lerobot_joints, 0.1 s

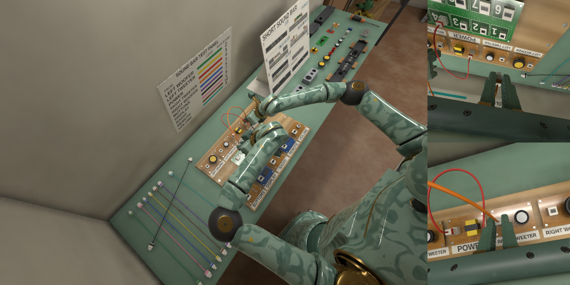R joints 109 16 -105 72 91 -67 73, 717 -73 67, 51 9 -86, 17 -99 0, 11. L joints 109 26 -83 105 105 -118 125, 592 97 170, 50 9 -86, -17 99 1, 11. Torso joints 193. Base. Camera 357 392 869, 40 -28 -87, -66 -75 -6
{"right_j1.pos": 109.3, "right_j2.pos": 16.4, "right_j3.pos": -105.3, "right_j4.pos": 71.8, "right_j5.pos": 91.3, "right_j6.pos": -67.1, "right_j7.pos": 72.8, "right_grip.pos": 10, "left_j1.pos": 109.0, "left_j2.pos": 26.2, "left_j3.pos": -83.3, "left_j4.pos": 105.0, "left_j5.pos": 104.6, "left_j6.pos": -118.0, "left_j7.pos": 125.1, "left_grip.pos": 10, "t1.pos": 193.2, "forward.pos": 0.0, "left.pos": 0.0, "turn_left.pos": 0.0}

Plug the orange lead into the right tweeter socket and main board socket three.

{"right_j1.pos": 108.9, "right_j2.pos": 16.3, "right_j3.pos": -105.3, "right_j4.pos": 71.5, "right_j5.pos": 90.9, "right_j6.pos": -66.8, "right_j7.pos": 72.7, "right_grip.pos": 0, "left_j1.pos": 109.0, "left_j2.pos": 26.2, "left_j3.pos": -83.3, "left_j4.pos": 105.0, "left_j5.pos": 104.7, "left_j6.pos": -118.0, "left_j7.pos": 125.0, "left_grip.pos": 0, "t1.pos": 193.2, "forward.pos": -0.1, "left.pos": 0.1, "turn_left.pos": 0.0}
